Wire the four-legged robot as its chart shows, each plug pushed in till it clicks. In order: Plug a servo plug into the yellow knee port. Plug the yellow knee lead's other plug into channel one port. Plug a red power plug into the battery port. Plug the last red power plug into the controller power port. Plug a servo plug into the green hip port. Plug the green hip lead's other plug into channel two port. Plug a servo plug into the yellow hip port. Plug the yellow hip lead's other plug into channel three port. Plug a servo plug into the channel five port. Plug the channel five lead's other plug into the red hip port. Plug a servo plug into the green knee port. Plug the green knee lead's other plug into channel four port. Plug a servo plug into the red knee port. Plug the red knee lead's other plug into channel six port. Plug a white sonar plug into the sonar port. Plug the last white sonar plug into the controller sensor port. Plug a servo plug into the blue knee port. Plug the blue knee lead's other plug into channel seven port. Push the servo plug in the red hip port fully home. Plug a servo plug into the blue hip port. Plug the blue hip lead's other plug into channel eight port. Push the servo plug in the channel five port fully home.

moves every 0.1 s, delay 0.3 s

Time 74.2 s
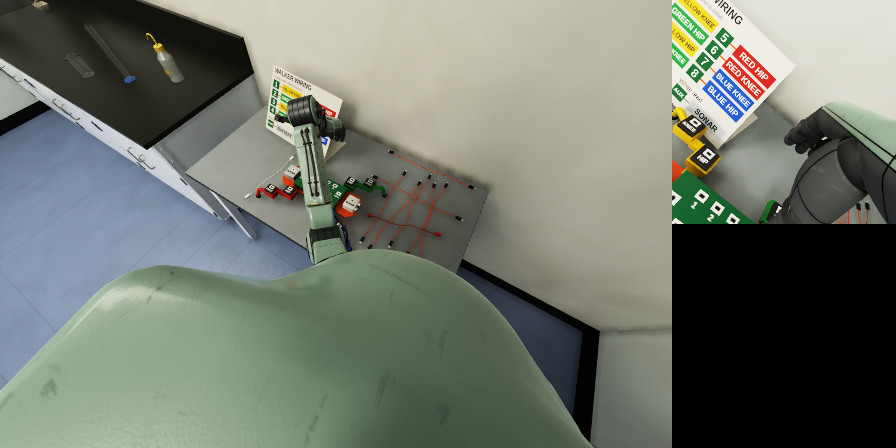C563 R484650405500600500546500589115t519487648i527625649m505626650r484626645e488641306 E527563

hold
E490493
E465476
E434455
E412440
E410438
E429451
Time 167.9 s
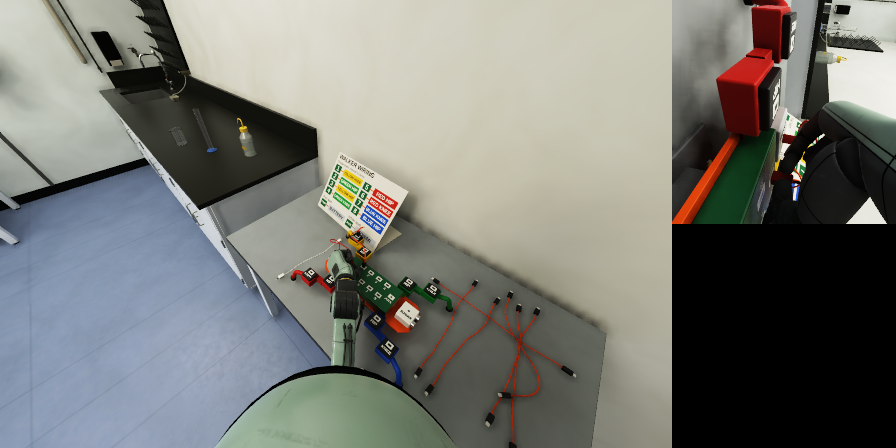C544 R511670373558551563431491571001t523541629i526568631m508554576r487552567e494669237 E500544

Rt500497500i501503500
Rt500492501i499509499m500499504r500499503
Rt500493500i497508499m500499507r500499506
Rt500497500m500500507r500499506
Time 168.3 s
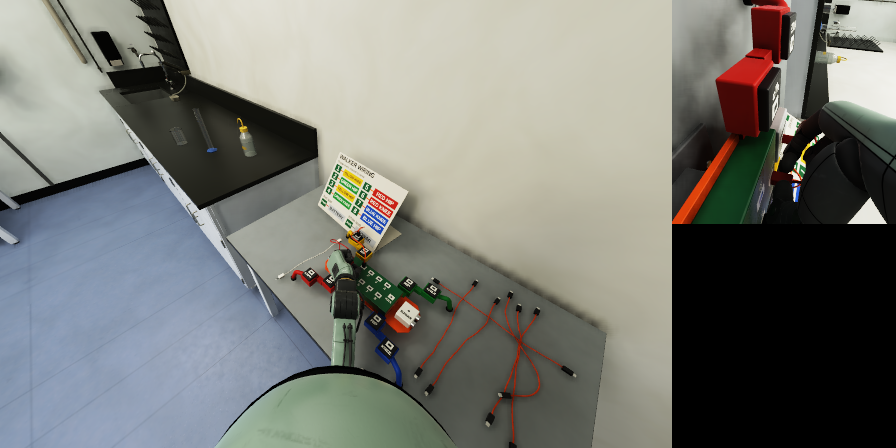C544 R511669373558551563431490571002t522540629i527570631m508554576r487551568e494669237 E500544

Rt500500499i498501500m500500507r500499507
Rm500500507r500499506
R499499499
R495496495m500500503r500499502
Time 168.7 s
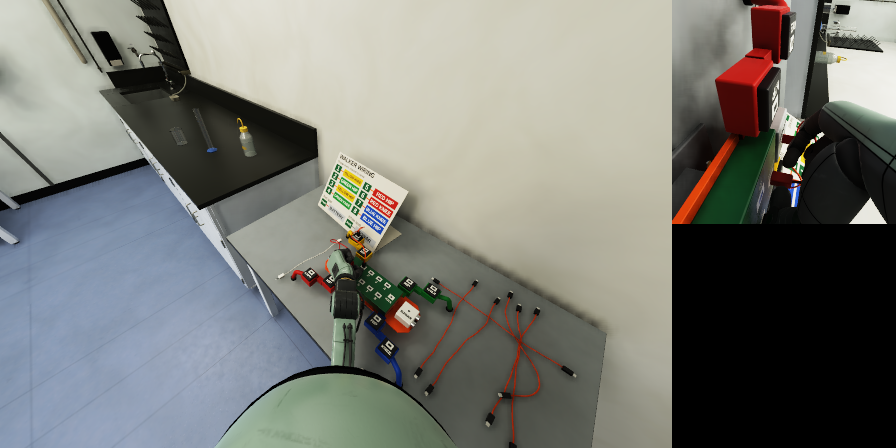C544 R511669374558551563431490571013t522533629i524578630m508553582r487550573e494669237 E500544

R491491490
R489481488
R489471488
R491463491
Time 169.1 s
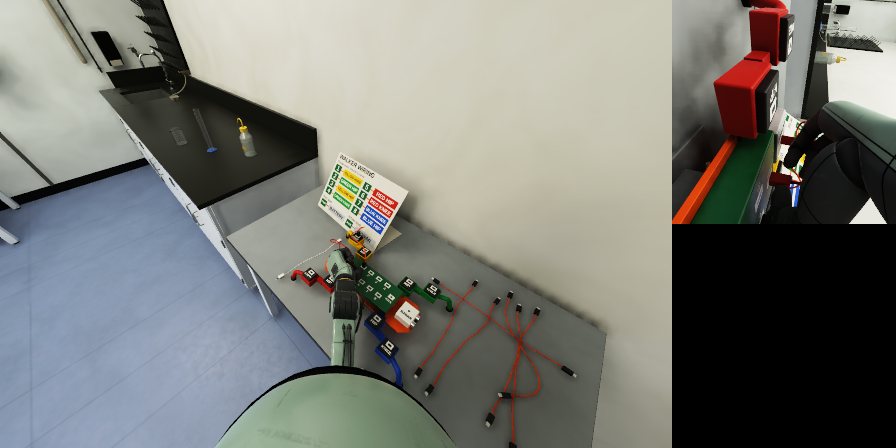C544 R510669372558552563431491571012t522534629i524578630m508553589r487549579e494669236 E500544

R494459495
R497461497
R498468498
R499482499
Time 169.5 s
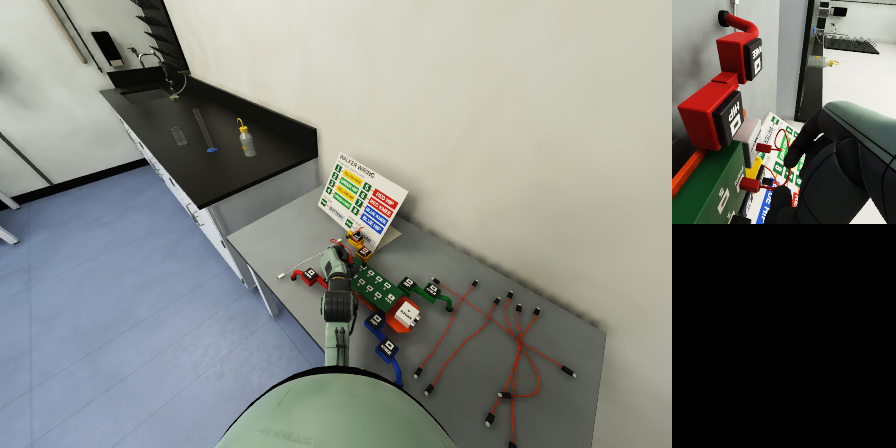C544 R506657368558551563431490571012t522534629i524578630m508553589r487548579e494669237 E500544

hold
hold
hold
R500499500
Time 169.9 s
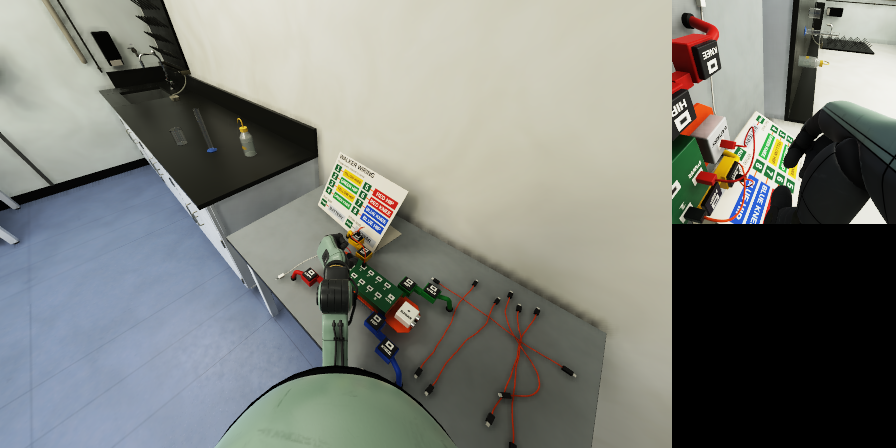C544 R504644366558552563430491571012t522534629i524578630m508553589r487548579e494669245 E500544

R500495500e500495499
R500490500e500489499
R500485500e500484499
R500481500e500481499
R500476500e500479501
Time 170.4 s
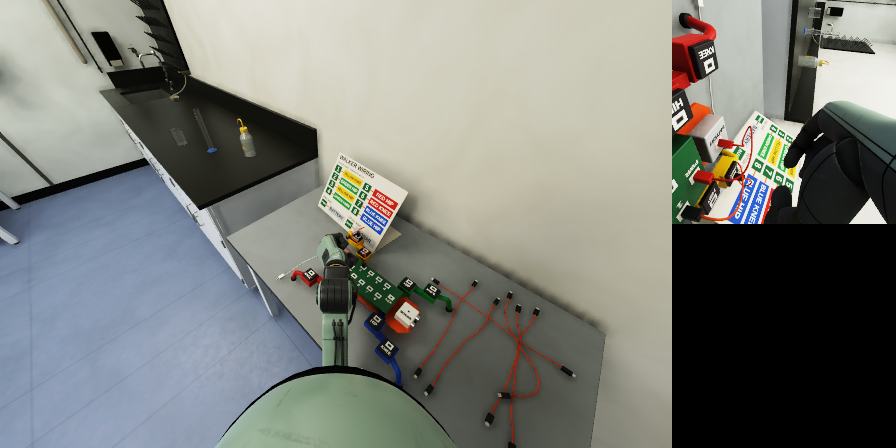C544 R504643366558551563431490571012t522534629i524578630m508553589r487548579e494670246 E500544

R500473500e500479505
R500475500e500480503
R500479500e500480500
R500481500e500480498
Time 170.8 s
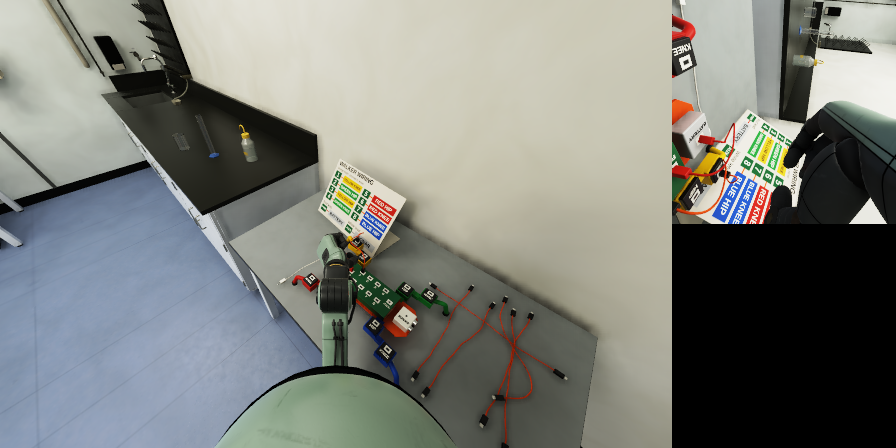C544 R504643366558551563431490571012t522534629i524578630m508553589r487548579e494670246 E500544

R500480500e500480499
R500479500e500480500
R500480500e500480499
R500480500e500480499
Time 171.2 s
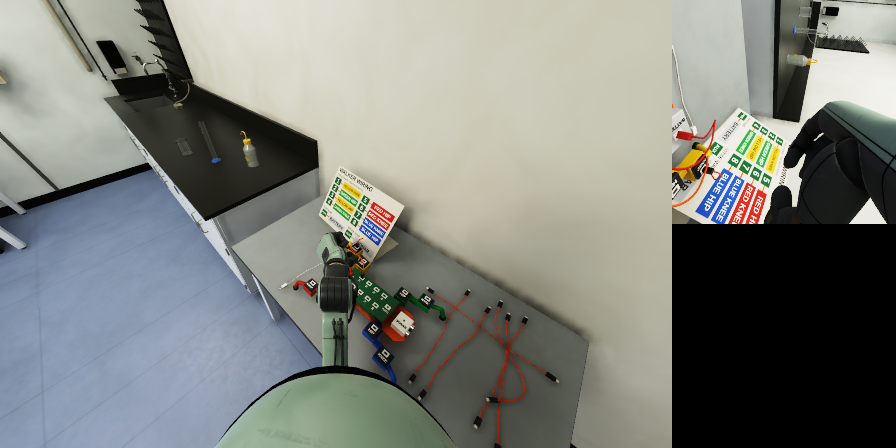C544 R504642367558551563431490571012t522534629i524578630m508553589r487548579e494670247 E500544

R500480500e500480499
R500480500e500480498
R500479500e500479499
R500479500e500479499
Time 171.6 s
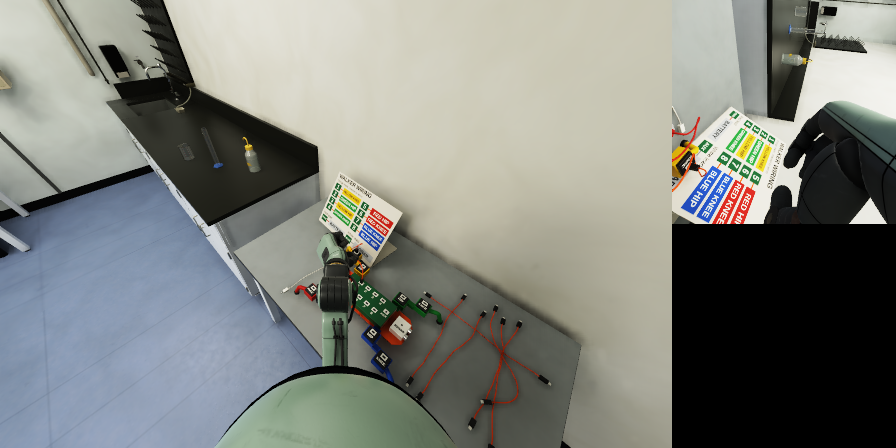C544 R504642366558551563431491571012t522534629i524578630m508553589r487548579e494670247 E500544

R500479500e500479500
R500479500e500480500
R500479500e500480499
R500479500e500479499
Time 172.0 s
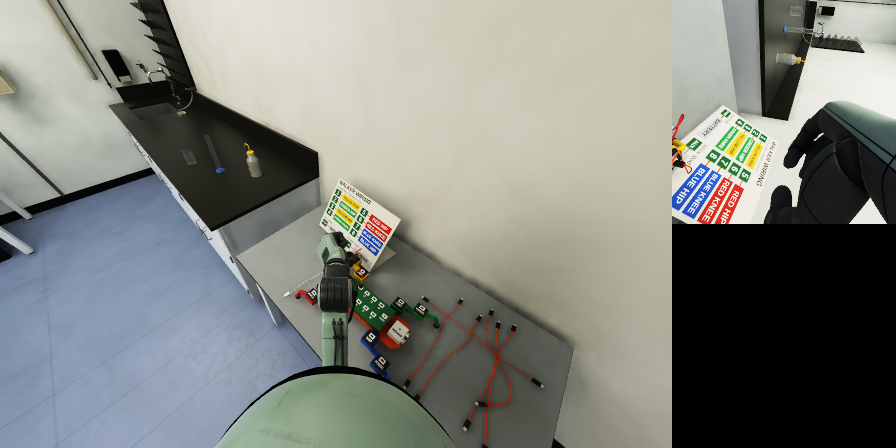C544 R504642367558551563431490571012t522534629i524578630m508553589r487548579e494670247 E500544

R500480500e500479498
R500482500e500479496
R500487500e500481494
R500492500e500489496
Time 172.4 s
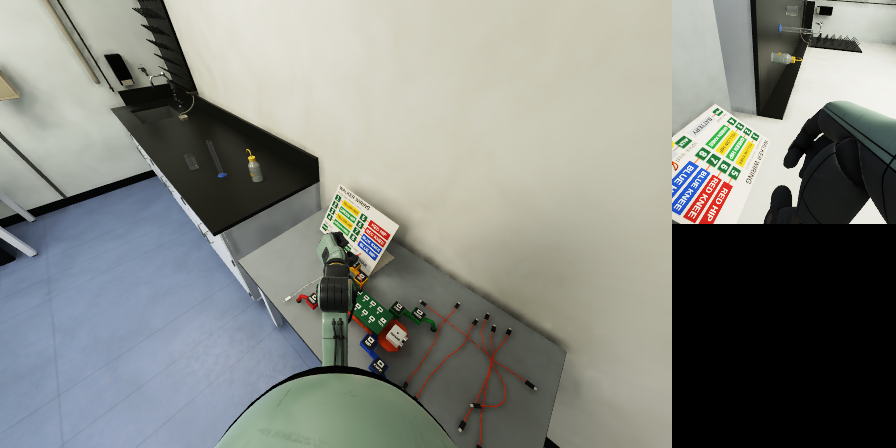C544 R504642366558551563431490571012t522534629i524578630m508553589r487548579e494670247 E500544

hold
hold
hold
hold
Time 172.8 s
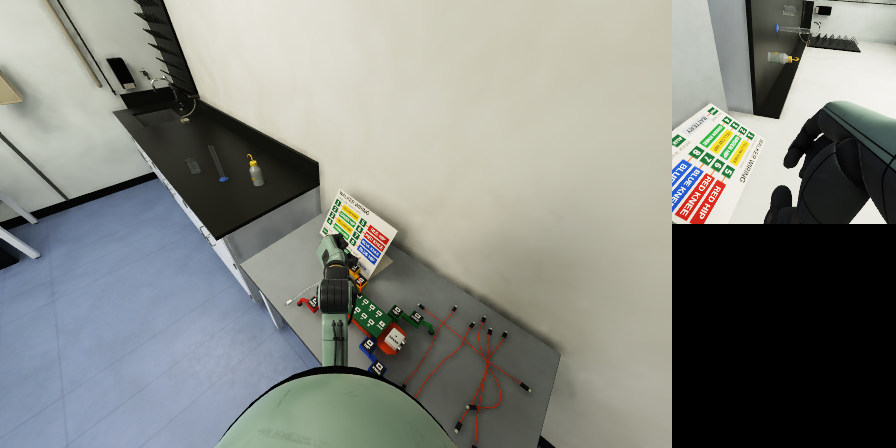C544 R504644367558552563431491571012t522534629i524578630m508553589r487548579e494669245 E500544

B499500500
B490500500
B478500500
B470500499
B472500499
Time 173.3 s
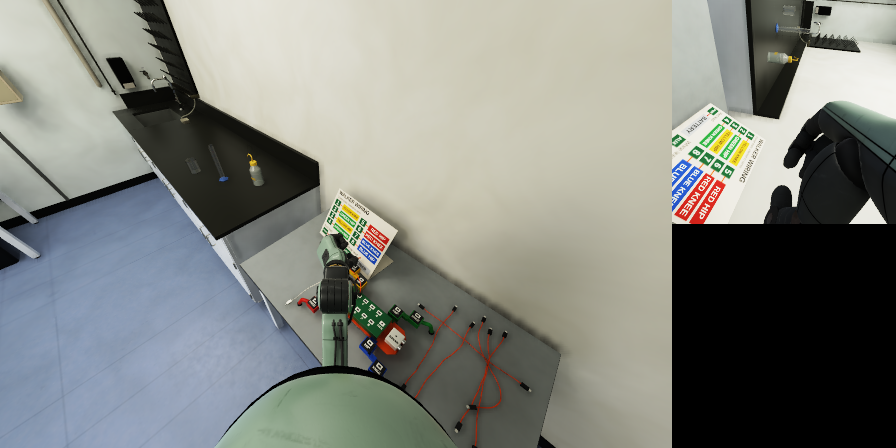C544 R504644366558551563431491571012t522534629i524578630m508553589r487548579e494669245 E500544

B483500499
hold
hold
hold
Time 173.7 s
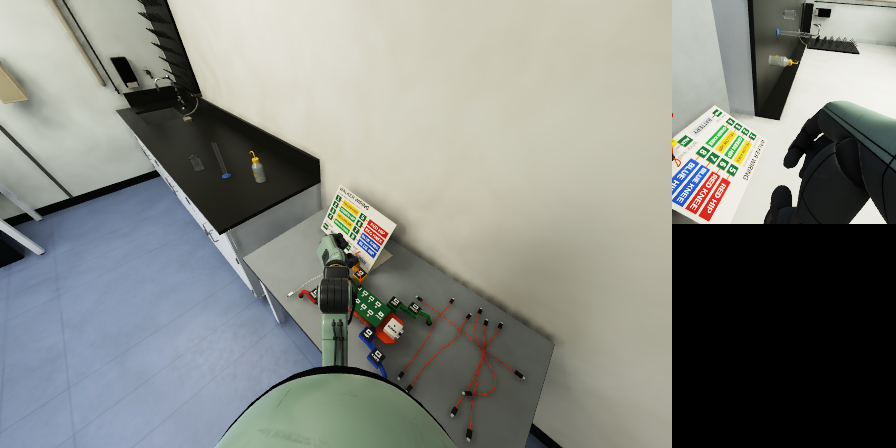C544 R504643367558551563431490571012t522534629i524578630m508553589r487548579e494669247 E500544

hold
hold
hold
hold
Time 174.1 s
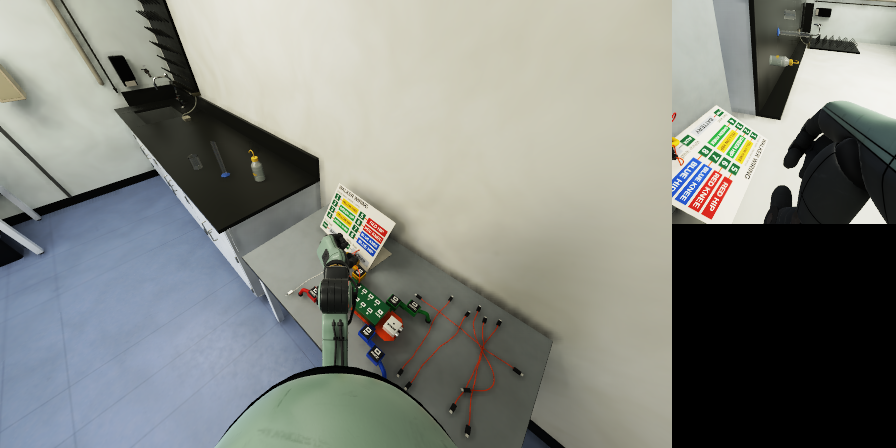C544 R504644366558552563431491571012t522534629i524578630m508553589r487548579e494669243 E500544

hold
hold
R501501498
R506508492
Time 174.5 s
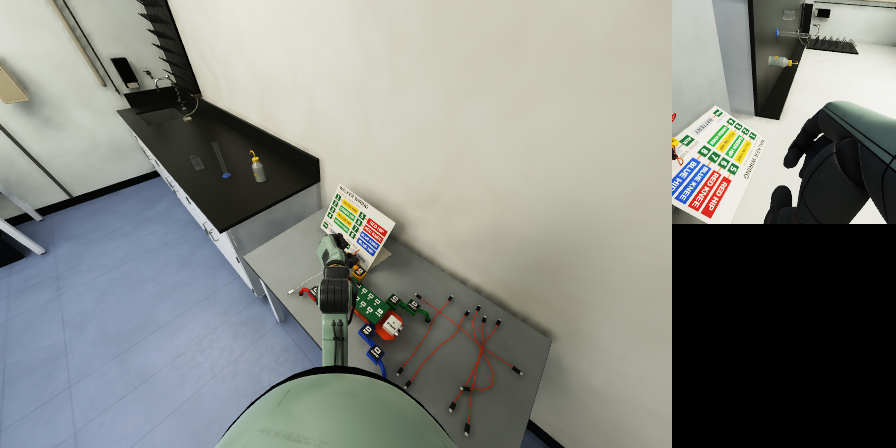C544 R504643367558551563431490571012t522534629i524578630m508553589r487548579e494669246 E500544

R512517488499500500500
R517526484493502500500
R521532482485504500500
R521531483479504501500
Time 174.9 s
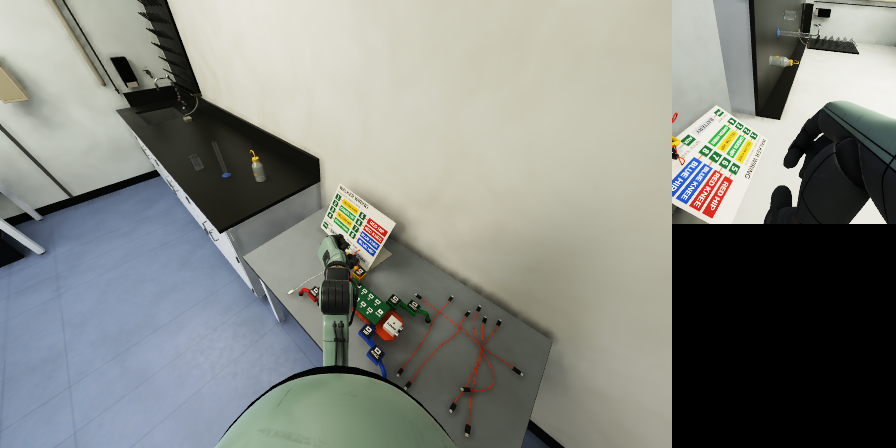C544 R506645366558551563431491571012t522534629i524578630m508553589r487548579e494669243 E500544

R519527485475505503500
R518525486473506506500
R517525487472506508500
R519527485474506512500
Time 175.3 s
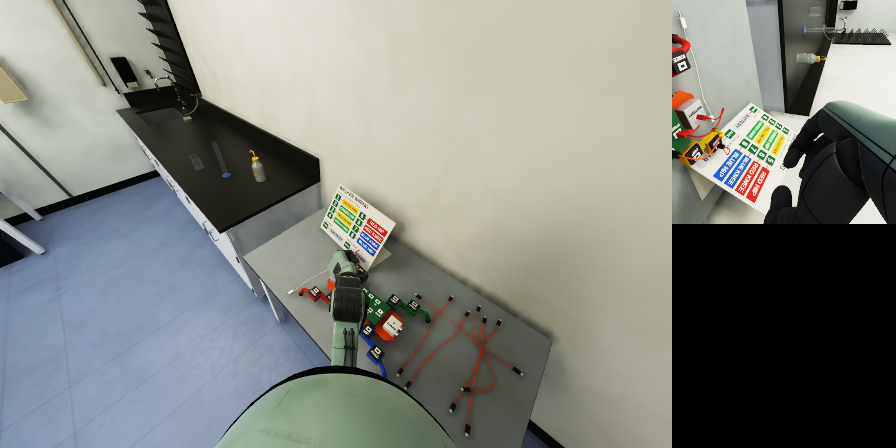C544 R514658357560563550433504575012t522534629i524578630m508553589r487548579e494669241 E500544

R521528483478507517500
R522528482485508521500
R523528482491508523500
R522529481494509525500
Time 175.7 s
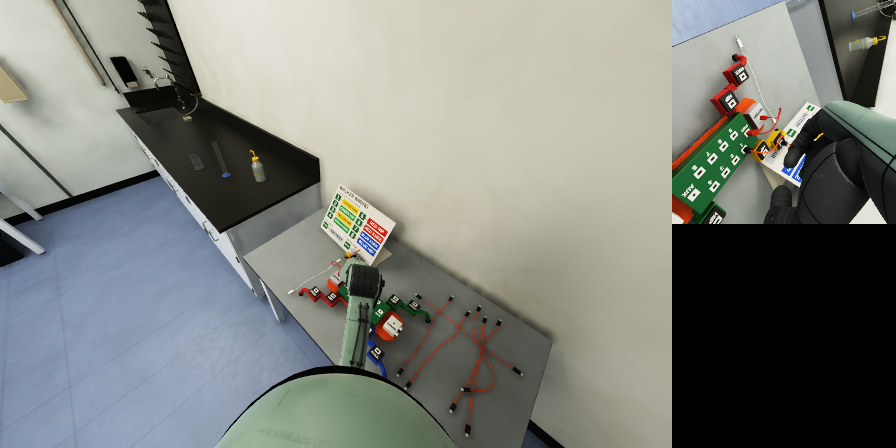C544 R522671349553583516437525574012t522534629i524578630m508553589r487548579e498668256 E500544

R521529482495510527500
R521530482496510527500
R523531481497510527500
R525535478497508522500
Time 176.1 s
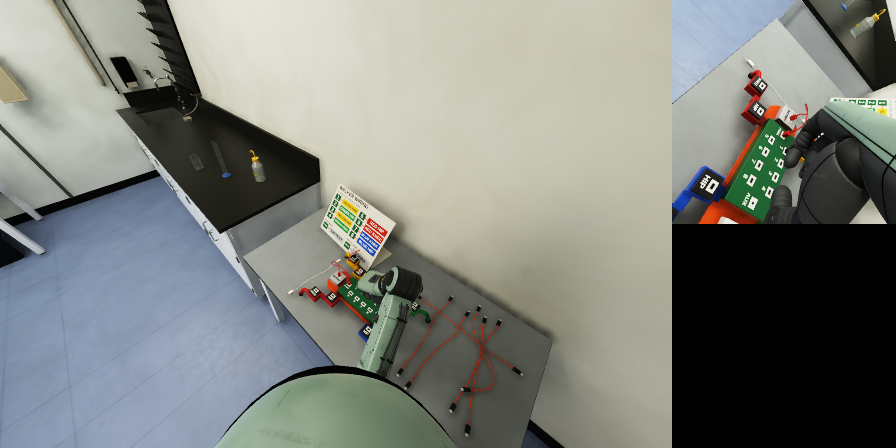C544 R530685340521598497439516577012t522534629i524578630m508553589r487548579e504668258 E500544

R528540475496504513500
R529543474495500505500
R529543474493497500500
R528543474492495499500
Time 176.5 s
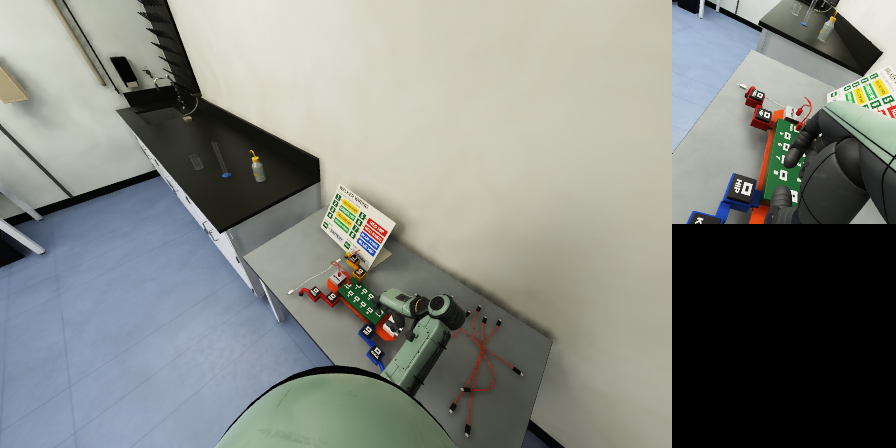C544 R538699331480598492448496585012t522534629i524578630m508553589r487548579e509667255 E500544

R529542474492493499500
R526537477493493501500
R519527484494493504500
R515521488494493505500
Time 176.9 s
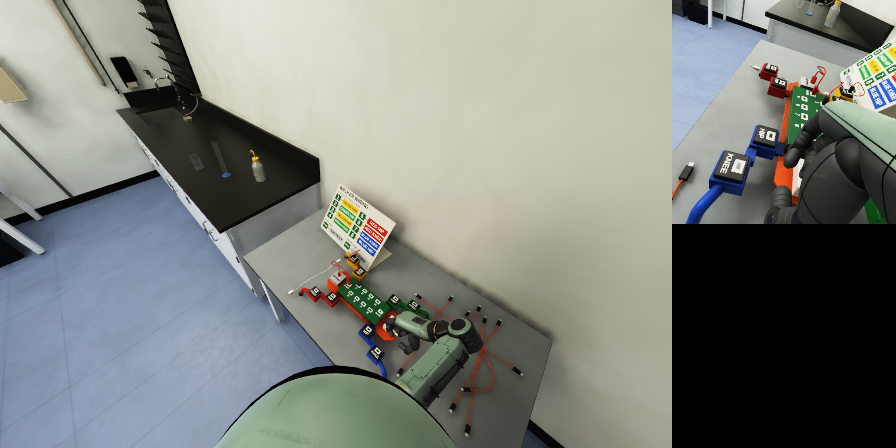C544 R550718319475595483446501584012t522534629i524578630m508553589r487548579e516666256 E500544

R513519489495494505500
R511516491496495505500
R510513492496495505500
R507509493497496504500
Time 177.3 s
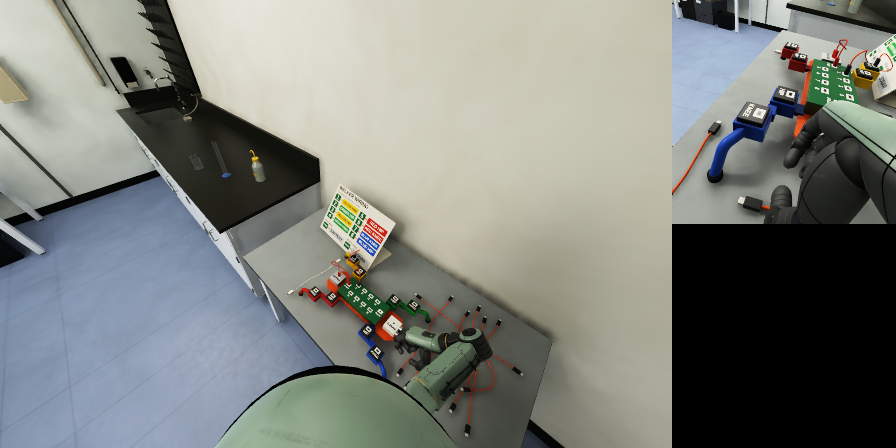C544 R559732310471591471437504577012t522534629i524578630m508553589r487548579e528661262 E500544

R503504497
hold
hold
hold
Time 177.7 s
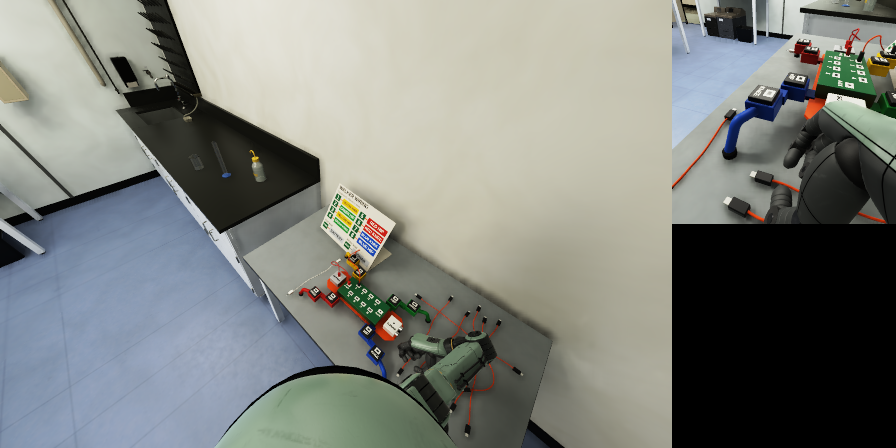C544 R563738306465586464431502572012t522534629i524578630m508553589r487548579e540655268 E500544

R494504499
R487508497
R483511496500499500500
R484512496
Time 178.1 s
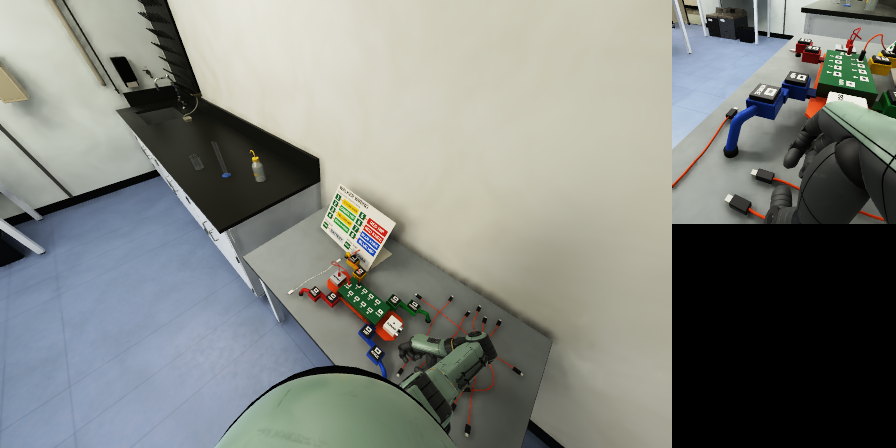C544 R563738306465587464431503572012t522534629i524578630m508553589r487548579e540654268 E500544

R489514498
R495514499
R499511500
R500508500
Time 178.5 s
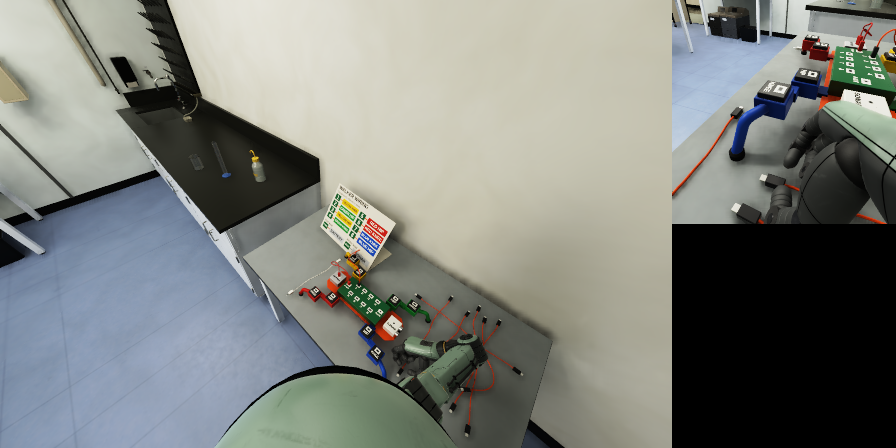C544 R557742304466587463430503572012t522534629i524578630m508553589r487548579e535658266 E500544

hold
hold
Rt500502500i499499500
Rt500505500i500496500
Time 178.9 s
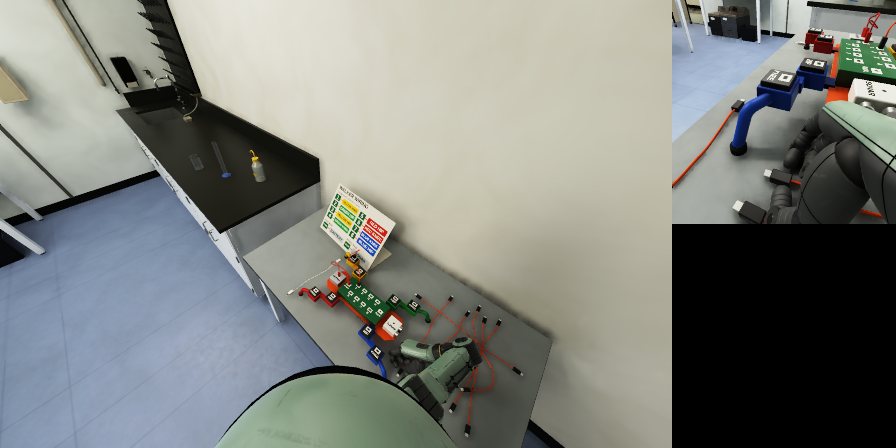C544 R555747304465586463430503572012t522534628i524578630m508553589r487548579e537656267 E500544

hold
Ri500496501
Ri500496501
Ri500496500
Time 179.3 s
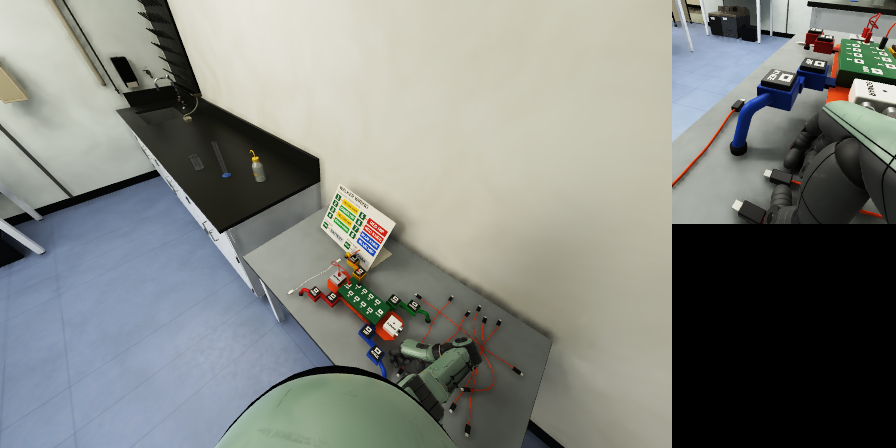C544 R556747304466587464430503572010t522536628i523577630m508553589r487548579e537656267 E500544

Rt500502500i501495500
Rt500502500i500495500
Rt500503500i500495500
Rt500499500i500499500
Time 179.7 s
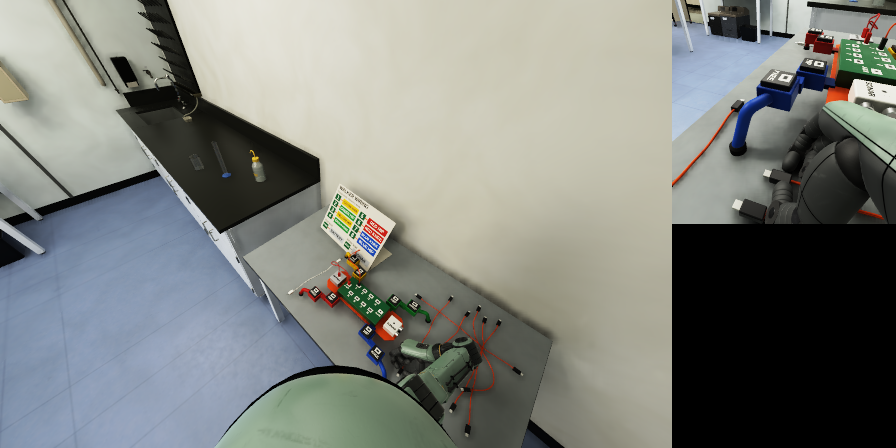C544 R556747304466587464430502572004t522539629i524573631m508553589r487548579e537656267 E500544

Rt501504498i501496498m500500499r500500499
Rt501508497i502492496m500500496r500500497
Rt501511496i502490495r500500496
Rm500500496
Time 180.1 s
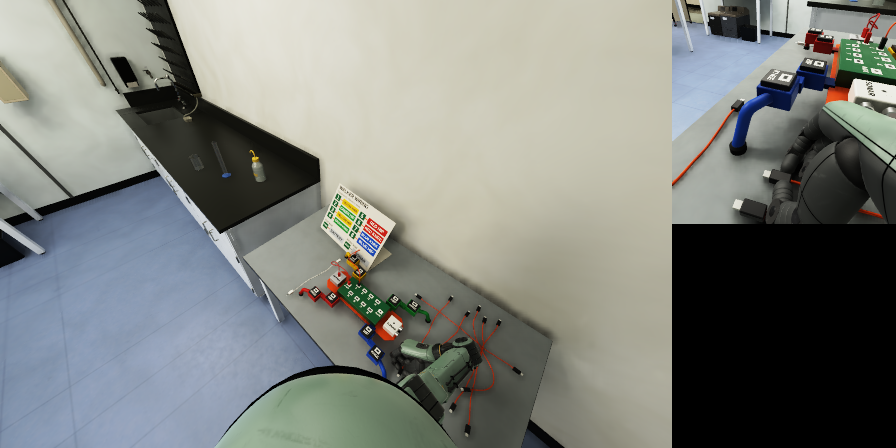C544 R556747304466587464430503572002t522540629i524569631m508553589r487548579e537656267 E500544

Rm500500496r500500497
Rm500500496r500500497
R500498501m500500496r500500497
R502489502t501509496m500500496r500501497
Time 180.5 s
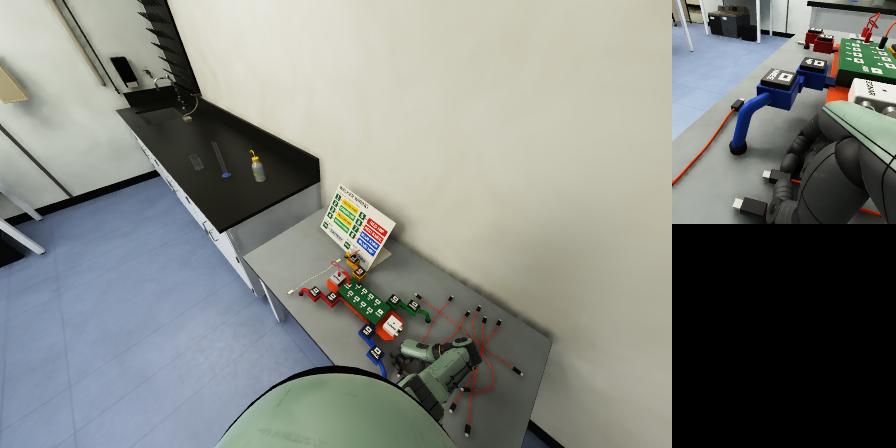C544 R556747304466587464430503572000t522541628i525568630m508553585r487548576e537656267 E500544

R504481505501500499500t501506498i501493497r500501497
R505476507504501496500t501505498i501494497m500500497r500501497
R506474509506501494500m500501497r500501497
R506473511508501493500t501506497i501493496r500501498
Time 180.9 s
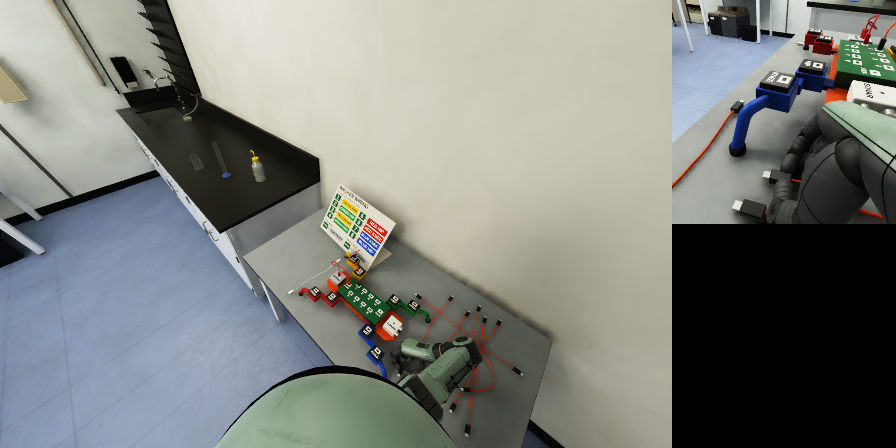C544 R556745304466587464430503572000t522542628i525569631m508553580r487548572e536657266 E500544

R509470515511500491500t501507497i501492496r500502499
R511468518514499489500t501508497r500502499
R512466521516498488500
R513461526519497486500
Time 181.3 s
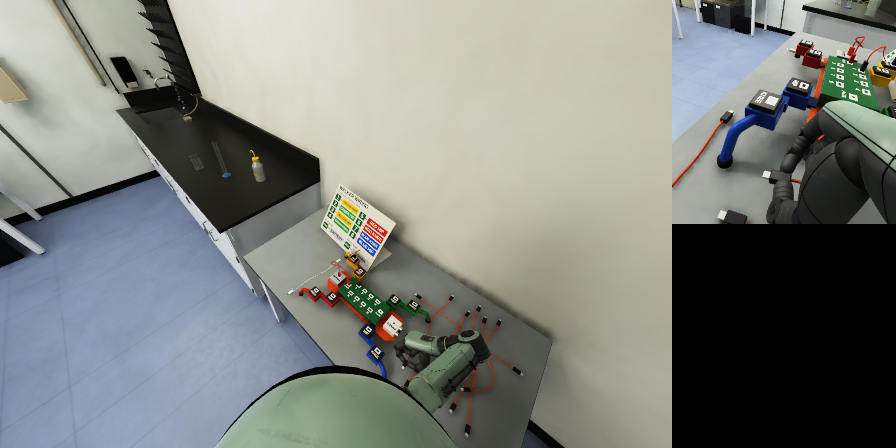C544 R559734309473592472432503573001t522541628i525569631m508554576r487550568e529661262 E500544

R515457529522496483500
R515457529524497481500
R512461529524499481500
R508466532524500480500
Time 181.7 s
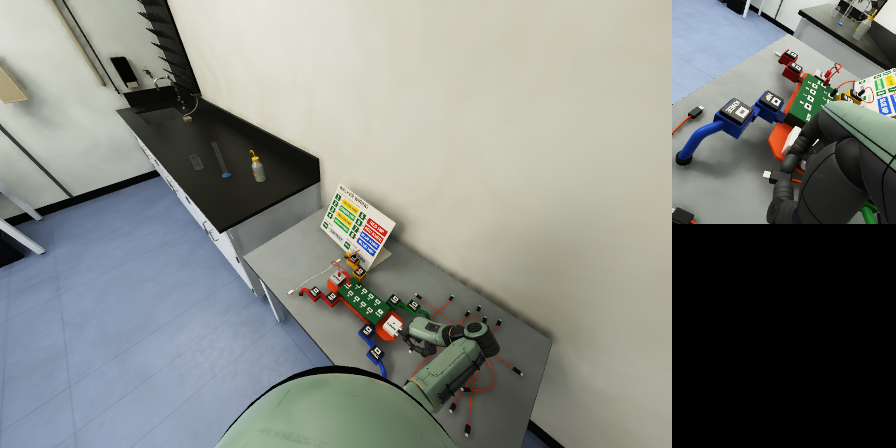C544 R566719319493600495430499571001t522542628i524569631m508554576r487552567e522664258 E500544

R502475537524501480500
R494486541523502481500
R488496542522503482500
R484505539520503484500
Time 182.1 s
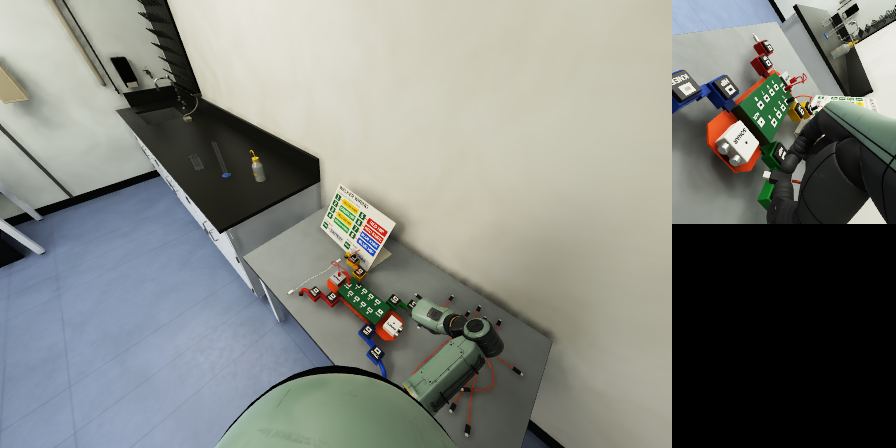C544 R572702334522593529427496568001t522542628i524569631m508554576r487552567e515666254 E500544

R481511535517504486500
R480516534516504487500
R481524533513503489500
R483530529510503492500
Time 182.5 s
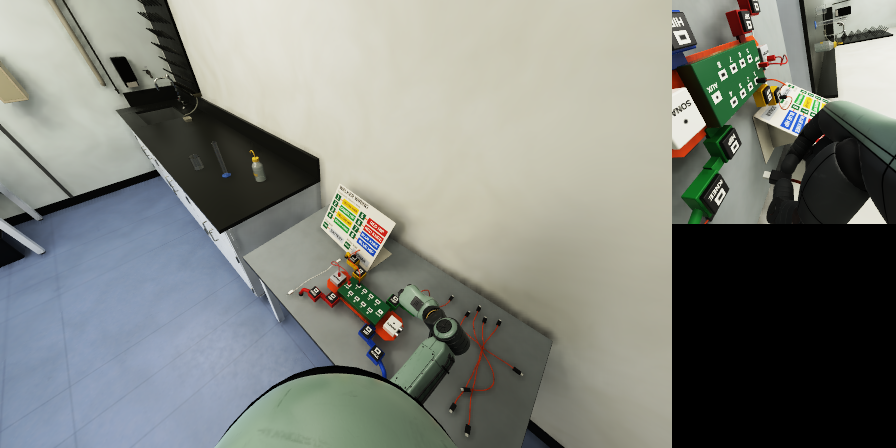C544 R569698353546571553428494569000t522542628i524569631m508554576r487552567e503669249 E500544

R490532517
R496529505
R500516500
Rt500506497
